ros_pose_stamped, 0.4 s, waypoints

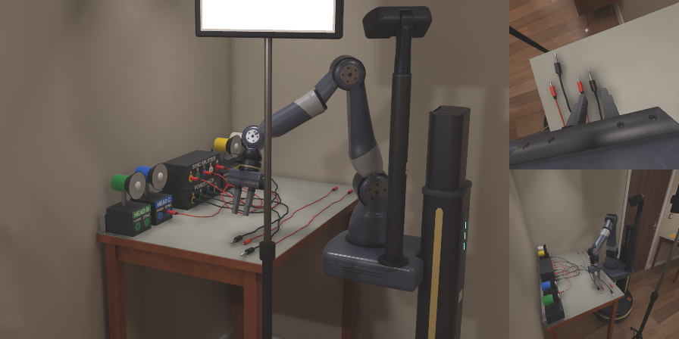R 379 269 888, 2 37 -93, 100 -3 0, 28. Base. Camera -654 2156 1563, 45 -86 -25, -89 -46 0
pose: {position: {x: 0.3794, y: 0.2693, z: 0.8882}, orientation: {x: -0.705, y: -0.684, z: -0.137, w: 0.130}}
gripper: {position: 0.0277}
base: {forward: 0.0000, left: 0.0000, turn_left: 0.000}

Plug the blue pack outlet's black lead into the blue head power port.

pose: {position: {x: 0.3744, y: 0.2847, z: 0.8442}, orientation: {x: -0.688, y: -0.700, z: -0.134, w: 0.135}}
